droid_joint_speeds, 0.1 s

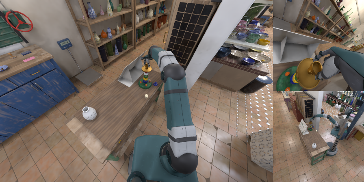R joints -12 50 58 35 0, 789 168 293, 0 0 -100, 98 20 0, 14, tips -2 26 125, 32 66 126, 6 44 70. Torso joints 681. Base. Head 7 52. Camera 15 182 847, 61 7 -79, 12 -99 0

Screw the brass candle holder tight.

[0.00, 0.00, 0.00, 0.00, 0.00, 0.97, 0.022, -0.012, 0.002, -0.021, 0.007, 0.002, 0.000, 0.000, 0.000, 0.000, 0.000, 0.000, 0.00, 0.00, 0.00]
